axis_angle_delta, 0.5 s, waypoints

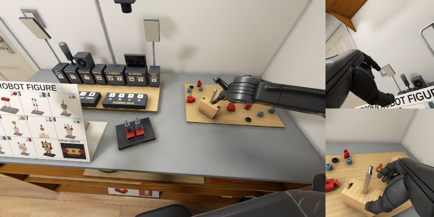R 479 -341 957, 36 21 -91, 51 -86 0, 53, tips 13 7 105, 18 73 105, 3 72 105, -11 73 102, -23 74 92. L 460 361 1177, 78 -19 -60, -62 -13 -77, 36, tips 13 -6 104, 13 -73 105, 5 -37 62, -8 -34 55, -18 -33 50. Base. Head -12 48. Camera 128 -17 1352, 65 -14 -74, -21 -98 0

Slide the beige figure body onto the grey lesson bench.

right position: 1.8 0.9 -5.0; rotation: -0.76 0.65 -0.05 0.1; gripper: 5.3; thumb: 0.0 0.0 0.0; index: 0.0 0.0 0.0; middle: 0.0 0.0 0.0
left position: 0.1 0.0 0.0; gripper: 3.7; index: 0.0 0.1 0.0; middle: 0.0 0.0 0.0; ring: 0.0 0.0 -0.1; little: 0.0 0.0 0.0
base: 0.0 0.0 0.0
